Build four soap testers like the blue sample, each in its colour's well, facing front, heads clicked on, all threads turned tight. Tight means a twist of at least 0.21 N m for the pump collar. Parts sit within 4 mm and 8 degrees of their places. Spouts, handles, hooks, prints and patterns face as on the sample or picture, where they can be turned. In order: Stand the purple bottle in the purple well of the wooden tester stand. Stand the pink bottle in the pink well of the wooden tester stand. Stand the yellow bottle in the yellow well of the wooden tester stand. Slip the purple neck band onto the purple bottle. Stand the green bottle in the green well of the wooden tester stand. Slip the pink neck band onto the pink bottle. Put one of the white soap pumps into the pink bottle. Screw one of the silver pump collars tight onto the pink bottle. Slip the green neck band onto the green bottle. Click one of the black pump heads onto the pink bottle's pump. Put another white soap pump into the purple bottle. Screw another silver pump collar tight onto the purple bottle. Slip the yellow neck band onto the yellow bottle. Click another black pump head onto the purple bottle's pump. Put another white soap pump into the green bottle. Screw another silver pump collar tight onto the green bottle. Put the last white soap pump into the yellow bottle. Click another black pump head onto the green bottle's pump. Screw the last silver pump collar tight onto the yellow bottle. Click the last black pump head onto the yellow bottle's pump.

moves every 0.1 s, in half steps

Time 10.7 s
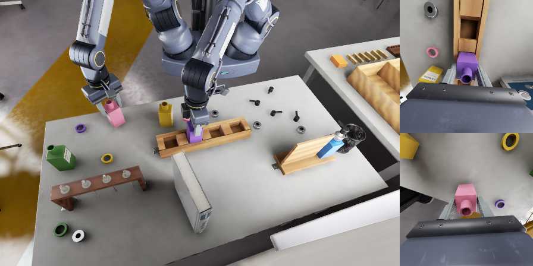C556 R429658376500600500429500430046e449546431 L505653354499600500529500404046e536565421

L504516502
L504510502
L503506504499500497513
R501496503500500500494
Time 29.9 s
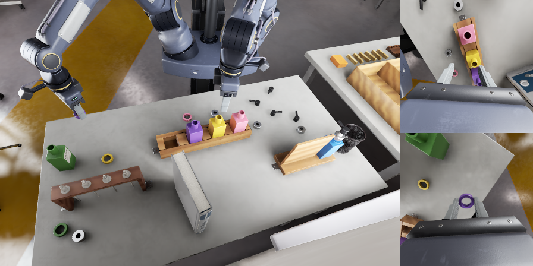C556 R409648364500600500425500566036e448552422 L529632369500600500484500401059e556543438

R608456486 L538480580500594500500
R618468484 L541488583500596500500
R619478487 L540494585501594498500
R622482486 L539496587501590498500
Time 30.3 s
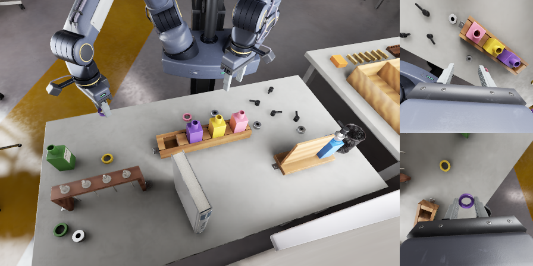C556 R434641361499600500425499566036e458546426 L537629387500600499423500436059e572536449

R622482486 L533500575500570500500
R620482485 L527504557502546501500
R620484485 L517506533503528499500
R618484484 L508506515501512498500
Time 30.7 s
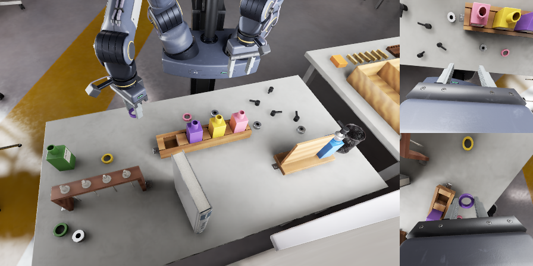C556 R460638357499600500425499566036e468544427 L543630399500600500404500471059e582534457

R621484483 L503504508500504500500
R620482485
R619484487e560510492
R615486487
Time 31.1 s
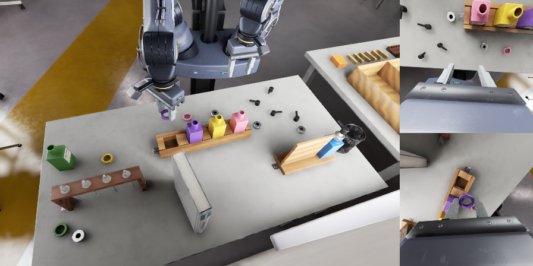C556 R486634353500600501425499566036e480545425 L544630400500600500404500472059e582534458

R591492488
R567498492
R540504496
R519504498
